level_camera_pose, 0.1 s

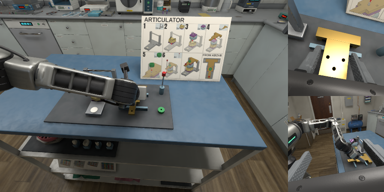R 249 75 173, -98 7 16, 15 -12 98, 110. L -42 373 387, 5 71 71, 100 0 -6, 61. Base. Camera 416, 0 71 71, 100 0 0
R562519293402507516515488598110 L489593347505571571600500494061 B500500500

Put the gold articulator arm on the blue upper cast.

L490593347505571571600500494041
